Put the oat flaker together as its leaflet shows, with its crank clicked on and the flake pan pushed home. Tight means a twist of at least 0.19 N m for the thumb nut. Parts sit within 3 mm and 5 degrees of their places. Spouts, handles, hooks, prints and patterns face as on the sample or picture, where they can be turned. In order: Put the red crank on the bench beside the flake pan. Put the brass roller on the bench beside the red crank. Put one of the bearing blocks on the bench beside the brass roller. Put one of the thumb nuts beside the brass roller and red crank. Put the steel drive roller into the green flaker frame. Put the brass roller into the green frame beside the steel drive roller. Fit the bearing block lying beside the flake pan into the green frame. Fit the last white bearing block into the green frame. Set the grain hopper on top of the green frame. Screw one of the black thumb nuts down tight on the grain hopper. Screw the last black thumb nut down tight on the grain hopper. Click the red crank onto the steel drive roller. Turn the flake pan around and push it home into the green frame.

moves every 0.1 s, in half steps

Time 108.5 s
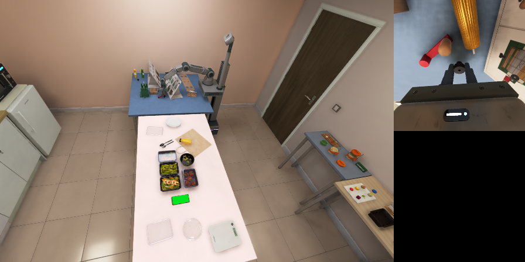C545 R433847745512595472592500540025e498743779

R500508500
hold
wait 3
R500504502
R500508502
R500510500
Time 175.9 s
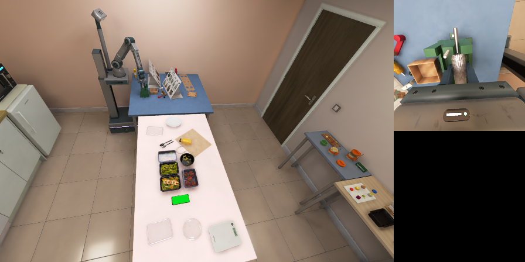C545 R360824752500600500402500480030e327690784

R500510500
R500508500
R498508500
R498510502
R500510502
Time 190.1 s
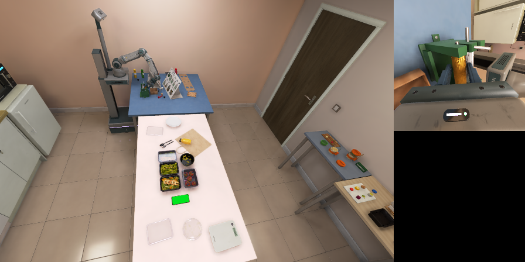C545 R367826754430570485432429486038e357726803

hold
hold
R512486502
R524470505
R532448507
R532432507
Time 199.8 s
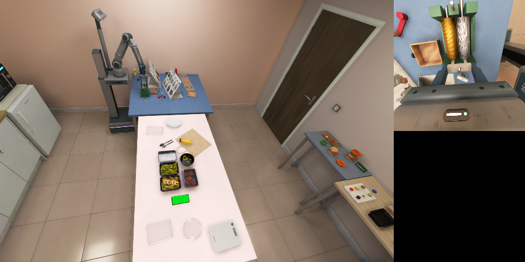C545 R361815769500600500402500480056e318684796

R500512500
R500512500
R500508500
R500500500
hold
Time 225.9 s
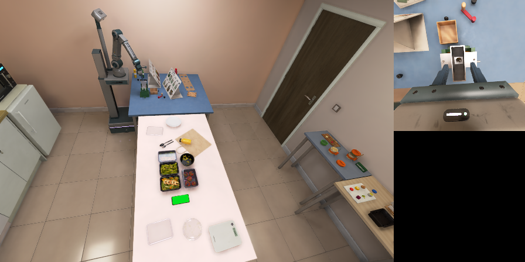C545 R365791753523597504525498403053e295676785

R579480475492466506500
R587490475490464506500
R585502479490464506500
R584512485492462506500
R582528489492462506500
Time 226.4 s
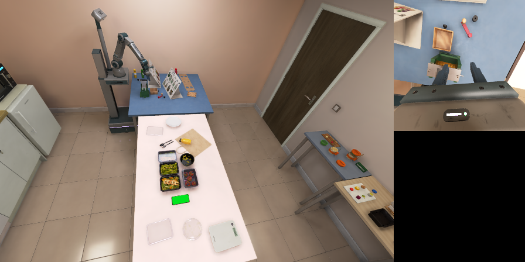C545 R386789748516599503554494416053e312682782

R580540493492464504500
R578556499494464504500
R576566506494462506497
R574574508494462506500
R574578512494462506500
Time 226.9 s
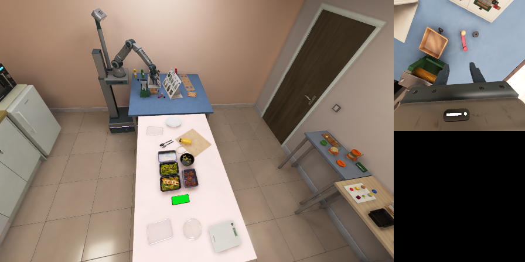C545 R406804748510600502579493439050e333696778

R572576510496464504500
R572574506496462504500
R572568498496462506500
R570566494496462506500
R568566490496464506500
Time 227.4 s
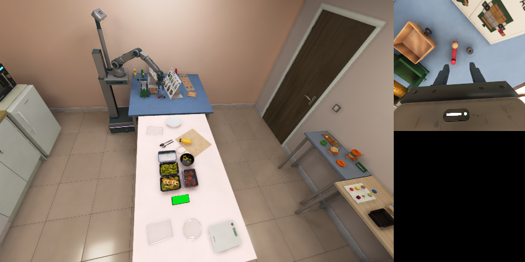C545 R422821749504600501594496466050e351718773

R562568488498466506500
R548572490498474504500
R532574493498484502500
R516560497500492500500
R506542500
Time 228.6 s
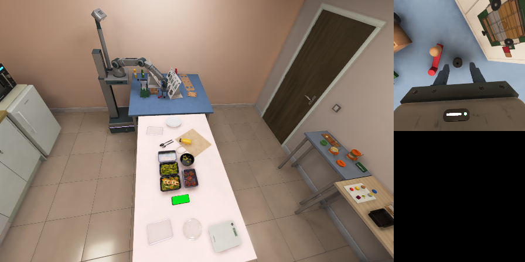C545 R435843747500600500599500489050e361742769

R492518502498502500500
R492526502
R496526502e506514508
R498526500
R500522500
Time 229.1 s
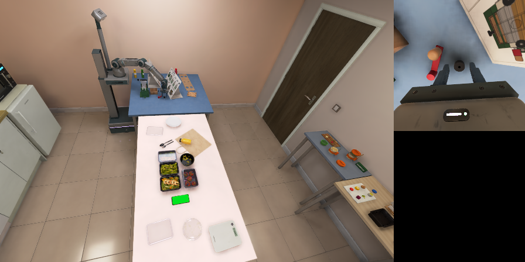C545 R434849747500600499599500488050e362744770

R500512500
hold
hold
R500500500500500500460
R500500500500500500460
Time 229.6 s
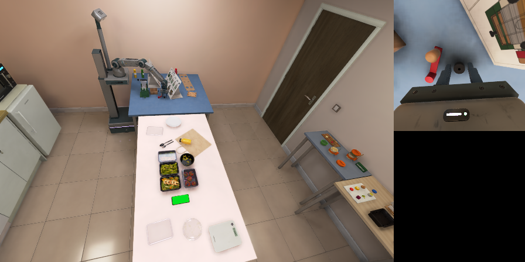C545 R434851747500600499599500488040e362746770

R500500500500500500460
hold
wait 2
R498482500
R496462500
R490438498500498500500
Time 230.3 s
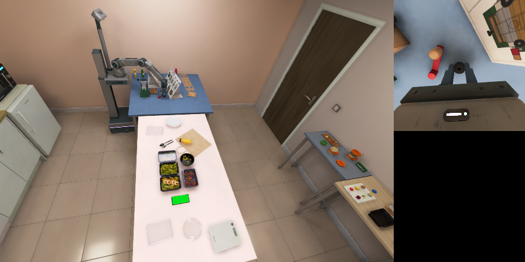C545 R434847747500600499599500488025e361743771

R476428497
R454420495500494500500
R434420494502490500500
R420420495502488500500
R412424493500488502500
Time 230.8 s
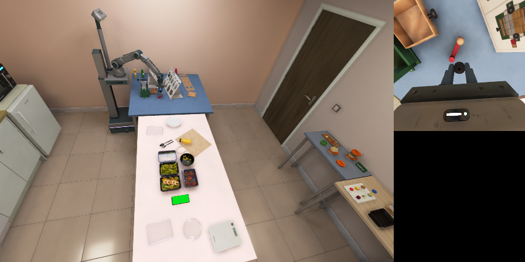C545 R421828746501600500600499495025e351720770

R408428495500488502500
R406432495500488502500
R404436495500486502500
R402440495500486502500e424424510
R400442495502486502500e420430511
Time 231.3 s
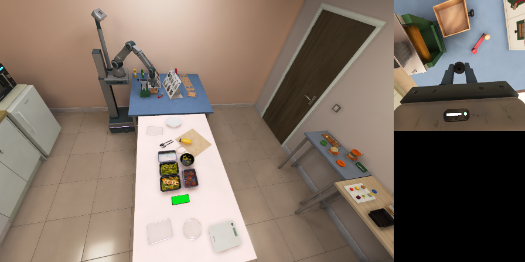C545 R397811745501600499600499506025e332697771

R398446493502486502500
R398450489500486502500
R400458487500486500500
R412478487500488500500
R430498488502492502500
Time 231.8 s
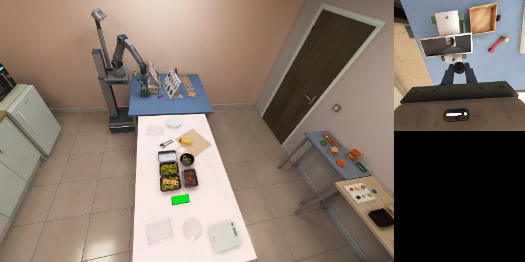C545 R371799742501600499598499518025e312683773

R460516493500496502500
R486524496
R498520500500498500500
R500510500
R500502500500500500500
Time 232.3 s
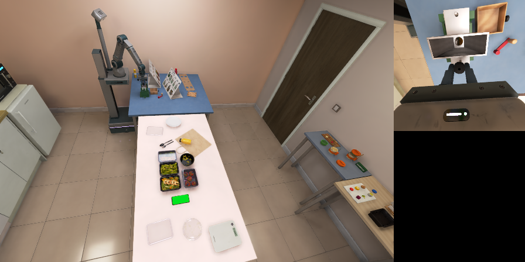C545 R366803741500600500598500521025e311683772

hold
R500500500
hold
hold
hold
hold
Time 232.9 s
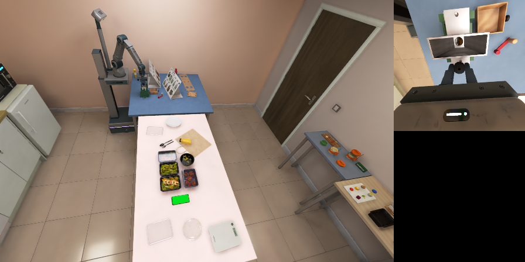C545 R366803741500600500598500520025e311683772

R502504500
R502506498502500500500
R504510498
R502510498
R502510500
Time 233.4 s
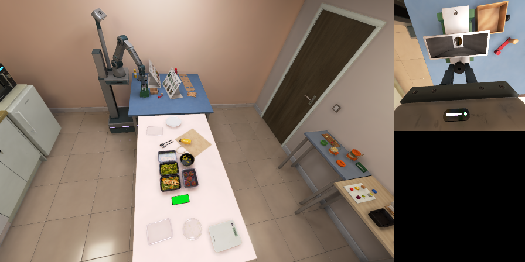C545 R367805741500600501598500520025e312684771

R500510500
R500510500
R500510500
R500512500
R500512500
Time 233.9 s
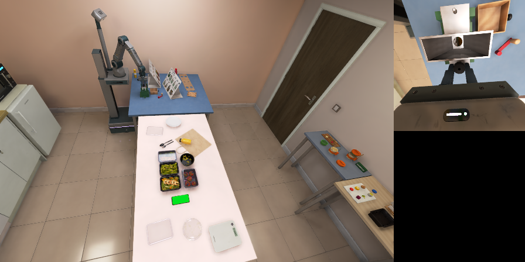C545 R367808741500600500598500520025e314685770

R500510500
R498510500
R500500500
hold
hold
hold
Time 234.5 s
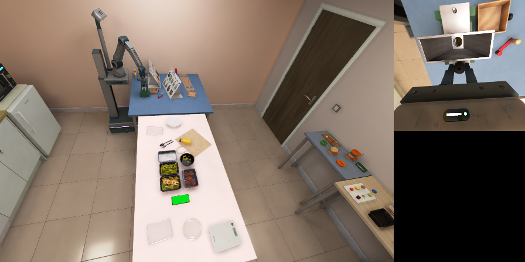C545 R367809741500600500598500520025e314685770

hold
hold
R498500500502546500504
R498500500502590500500
R498500500500612500500
R498500500500612500500
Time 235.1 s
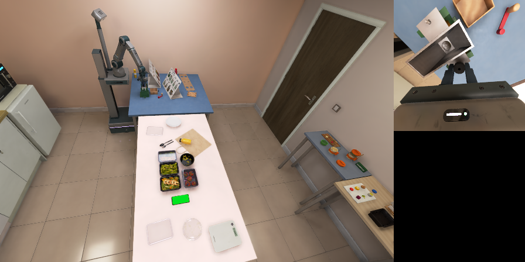C545 R367809741501600501596500471026e316686773

R500500500500614500500
R500498500500614500500
R500498500500614500500
R500498500500612500500
R500498500500612500500
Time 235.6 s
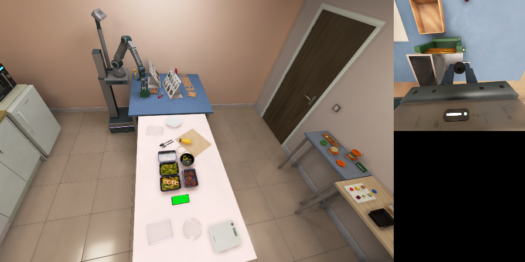C545 R367809741501600501527501404026e319686779

R500498498500614500500e521508533
R500498498500614500500
R500498498500614502500
R500498498500614502500
R500498498500614500500
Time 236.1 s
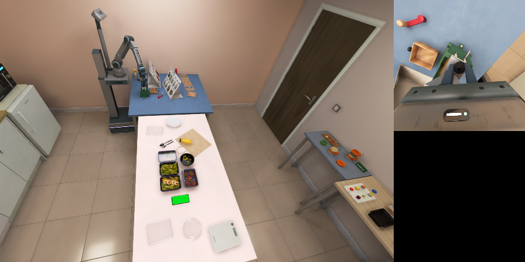C545 R367809741501600501426501433026e325688787

R500498498500612500500
R500498498500612500500
R500498498500614500500
R500498498500614500500
R498496498502614500500e527524539
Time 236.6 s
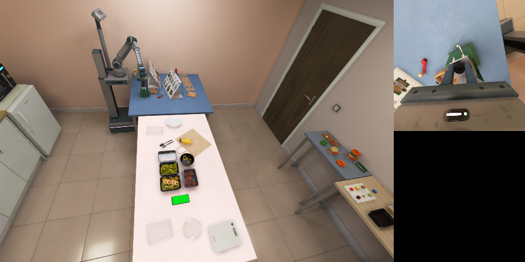C545 R367809741501600500403501526026e330692796

R498496498502614500500
R498496498500614500500
R498496498500612502500
R498496498500612502500
R498496498500614502500
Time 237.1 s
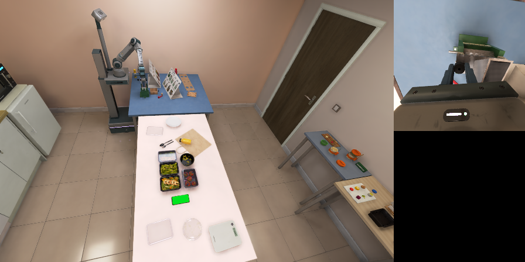C545 R367809741501600501460500592026e337699806

R498496498500614502500
R498494498500606500500
R498494498500568500500
R498494498500528500500
hold
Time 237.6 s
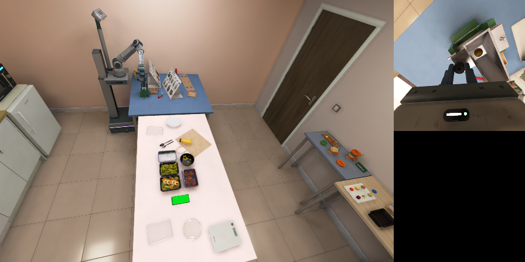C545 R367810741501600500530499595026e341705812

hold
R500500500
hold
hold
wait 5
R500500500500500500510
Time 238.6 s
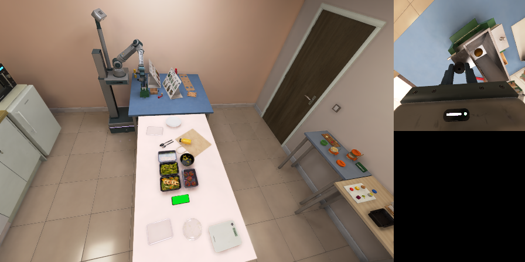C545 R367810741501600500530499595026e342705812

R500500500500500500509
hold
R500498500500472500500
R498496500500430500500
R498496498500400500500
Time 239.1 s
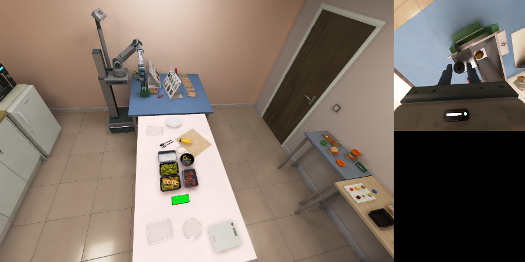C545 R367809741501600500518499598035e340703810

R498498498500390500500
R500500500500390500500
R500500500500390500500e477474467
R500500500500390500500
R500500500500388500500
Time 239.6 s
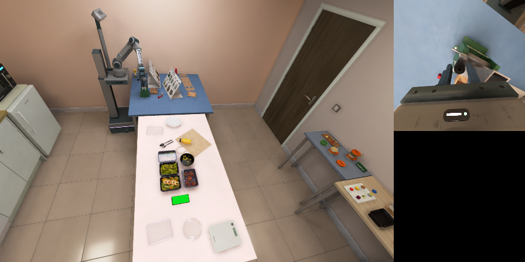C545 R367809741501600501429500571035e333695801

R500500500500388500500
R500500500500390500500
R500500500500390500500
R500500500500390500500
R498500500500390500500
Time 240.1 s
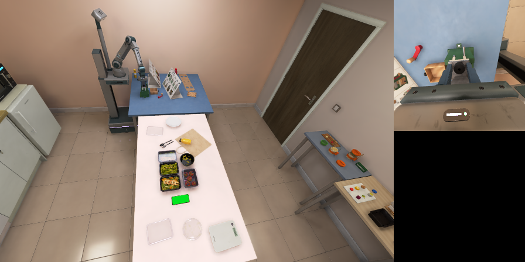C545 R367809741501600501402501480035e327690791

R500500500500390500500
R500500500500388500500
R500500500500388500500e483492475
R498500500500390500500
R500500502500390500500
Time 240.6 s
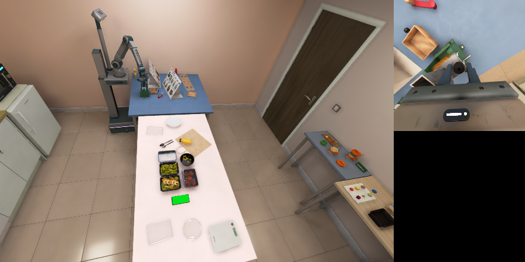C545 R367809741500600501472501404035e322687783

R500500500500390498500
R500500500500390500500
R498500500500390500500
R502500500500390500500
R500500500500390500500
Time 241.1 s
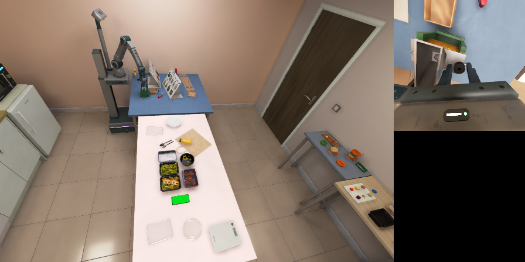C545 R367809741501600501556500417035e318686776

R500500500500390500500
R500500500500416500500
R500500500500458500500
hold
R500500500500500500486
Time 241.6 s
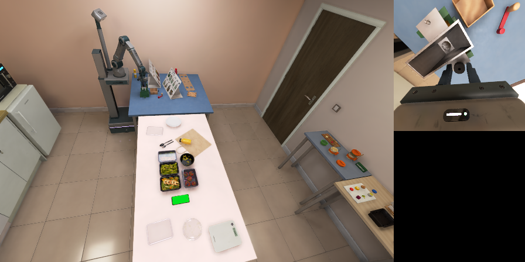C545 R367809741500600500596500470035e316686772

hold
hold
hold
R500500500500500500492
R500500500500528500500
R500500500500570500500e513500520
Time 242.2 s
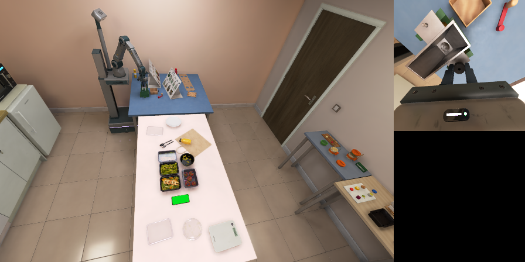C545 R367809741500600501593500464025e316686772

R500500500500602500500
R500500500500610500500
R500500500500612500500
R500500500500612500500
R500500498500612500500
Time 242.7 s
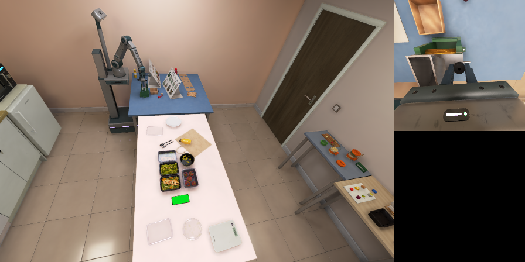C545 R367809741501600501516501401025e320686779

R498498498500612500500
R498498498500612500500e519508533
R500498498500612500500
R500498498500612500500
R500498498500612500500
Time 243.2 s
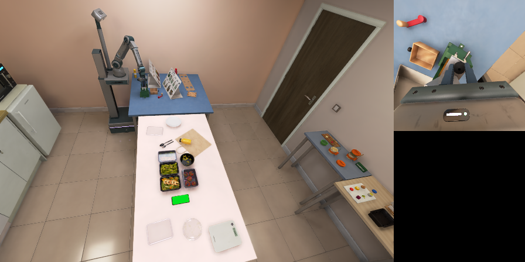C545 R367809741501600501433501426025e325688787

R500498498500610500500
R500498498500610500500
R498498498500612500500
R498498498500612500500
R498498498502612500500
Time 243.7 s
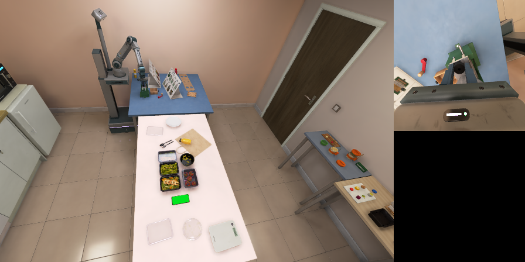C545 R367809741501600500403501524025e330692795

R498498498502612500500e527526541
R500496498500612500500
R500496498500612502500
R500496498500612502500
R498496498500612502500
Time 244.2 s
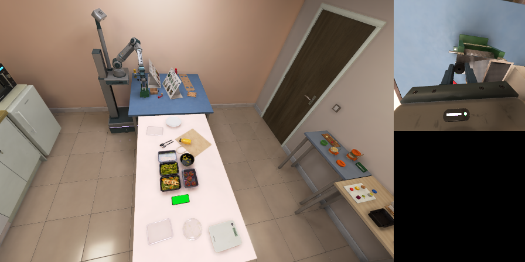C545 R367810741501600501467500595025e336699805

R500496498500612500500
R500496498502612500500
R500496498502612500500
R500496498502612500500
R500494498502612500500
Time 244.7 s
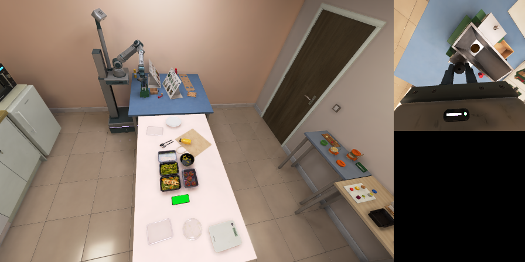C545 R367810741501600500553499585025e343708814

R500494498502612500500e527544529
R500494500502584500500
R500494500500542500500
hold
hold
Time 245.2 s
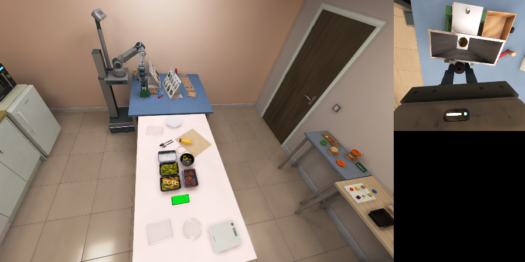C545 R367810741501600500591499542025e347715819

R500500500500500500500
hold
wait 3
R500500500500500500510
R500500500500500500509
hold
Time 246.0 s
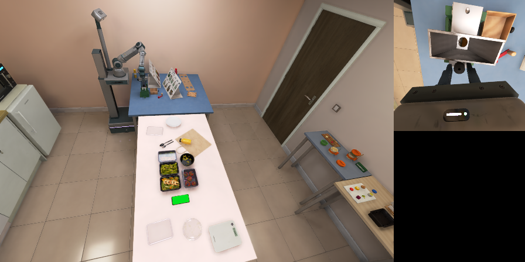C545 R367810741501600500591499541035e347715819

hold
R498498500500478500500
R500496500500436500500
R500496498500400500500
R500498498500386500500
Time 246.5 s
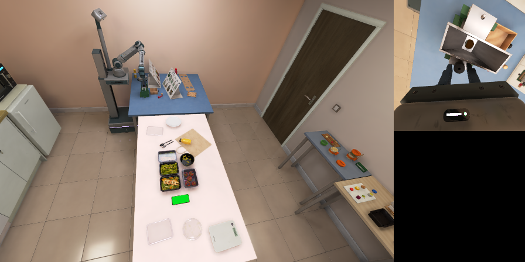C545 R367809741501600501568499573034e344710816

R498500500500384500500e477462469
R500500500500384500500
R498500500500384500500
R500500500500384500500
R498500500500384500500
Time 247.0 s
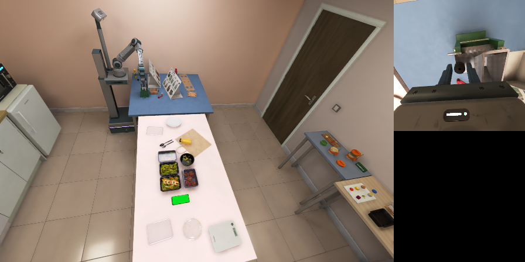C545 R367809741501600501483499599034e338700807

R500500500500382500500
R500500500500384500500e475474465
R500500500500384500500
R500500500500384500500
R500498500500384498500
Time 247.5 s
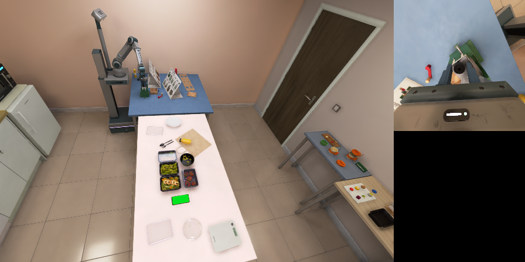C545 R367809741500600501403500526034e331693797

R500500500500384498500
R500500500500384500500
R500500500500384500500
R500500500500384500500e483488471
R498500500500384500500
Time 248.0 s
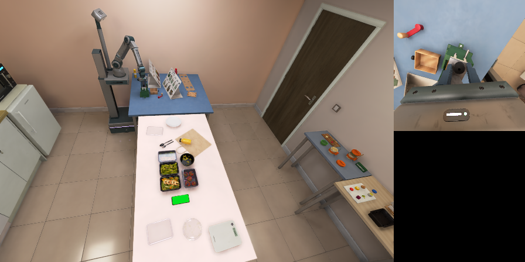C545 R367809741501600501428501431034e325688787

R500500500500384500500
R500500500500384500500
R500500500500384500500
R500500500500384500500
R500500500500386500500
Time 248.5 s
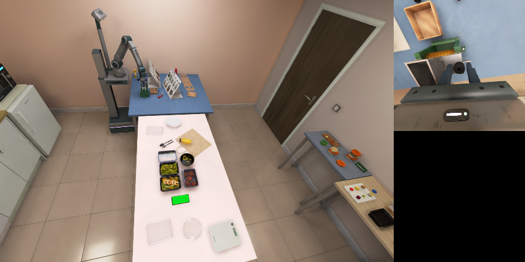C545 R367809741500600501512501401034e320686779

R500500500500386500500
R500500500500384498500
R500500500500384498500
R498500500500384500500e487498478
R500500500500404500500
